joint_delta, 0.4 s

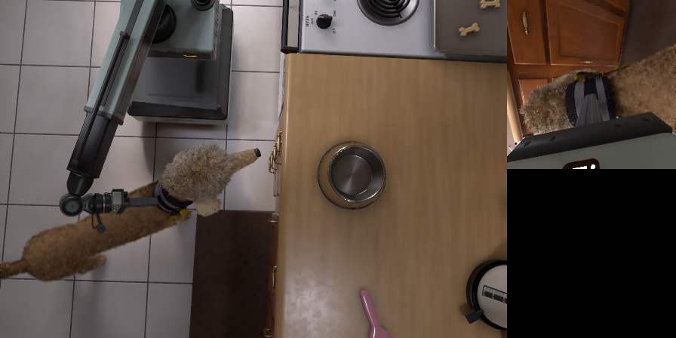R joints 15 168 58 -107 155, 694 42 647, -8 86 -50, 30 -46 -84, 0. Torso joints 276. Camera 690 382 1925, -10 0 -100, -5 100 1

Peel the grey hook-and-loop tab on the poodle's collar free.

R497496496504501501
